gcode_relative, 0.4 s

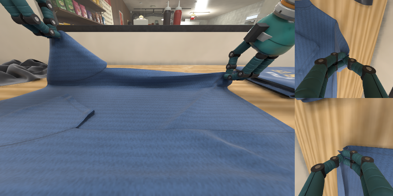R 487 -257 861, 49 0 -87, -87 0 -49, 0, tips 0 -9 145, 12 4 145, -12 4 145. L 493 246 971, 47 0 -88, 88 1 47, 0, tips 0 6 145, 12 -4 146, -12 -4 146. Base. Head 0 30. Camera 188 0 948, 87 0 -50, 0 -100 0

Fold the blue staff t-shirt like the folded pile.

T1 G91 G1 X4.7 Y0.1 Z-0.3
T2 G91 G1 X5.6 Y0.0 Z0.0 A0.0 B0.0 C0.0 S0.6
M100 (base) -4.1 0.0 0.0
